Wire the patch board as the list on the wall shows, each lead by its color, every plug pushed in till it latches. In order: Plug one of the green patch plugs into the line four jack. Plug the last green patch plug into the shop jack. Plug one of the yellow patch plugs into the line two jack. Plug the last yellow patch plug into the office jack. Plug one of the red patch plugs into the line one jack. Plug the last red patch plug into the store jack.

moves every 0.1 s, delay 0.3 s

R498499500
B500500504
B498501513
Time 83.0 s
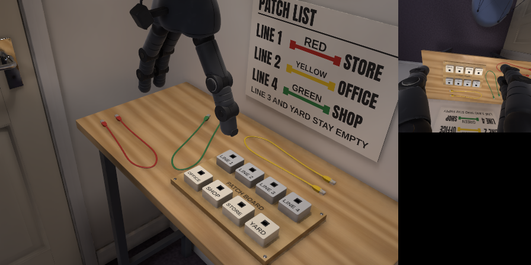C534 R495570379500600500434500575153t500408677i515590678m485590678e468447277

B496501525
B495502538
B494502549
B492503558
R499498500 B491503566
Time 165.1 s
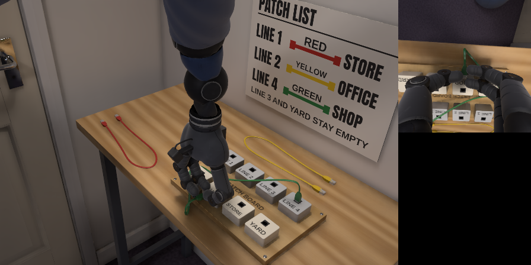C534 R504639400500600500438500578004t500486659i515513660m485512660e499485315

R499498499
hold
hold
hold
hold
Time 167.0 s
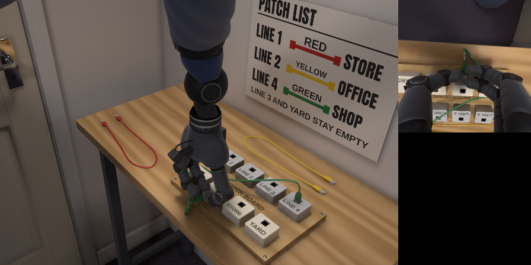C534 R504640400500600500438500578004t500485659i515512660m485511660e499486315

R500495501
R501494501i500495497m500496497
R501493501
R502493502
R502494502i500493496m500498499
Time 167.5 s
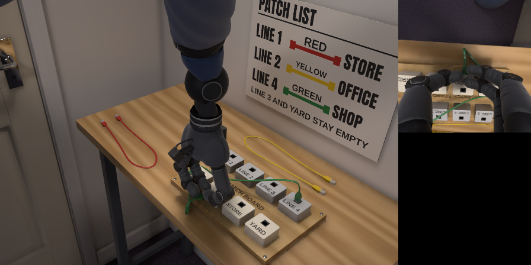C534 R504639401500600500438500578003t500486659i515513660m485509660e499485315

R502495501
R501495501
R501495502
R501496501
R500497500
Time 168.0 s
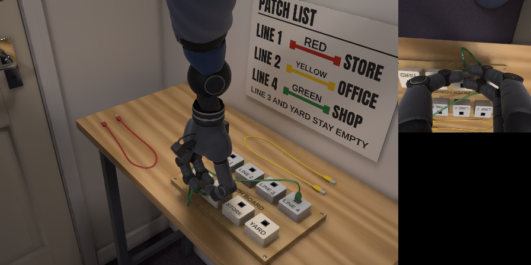C534 R506637402500600500438500578001t500487658i515514660m485507658e498484315

hold
hold
hold
R498500499500502500500
R498501499500504500500
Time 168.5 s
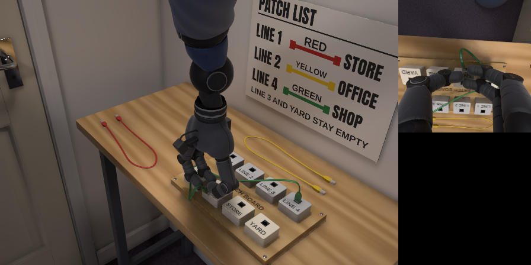C534 R506636402500600500438500578001t500487658i515514660m485507658e498484315

R498502499500505500500
R499503499500506500500
R500503500500506500500
R500503500500504500500
Rt500505498i500492497
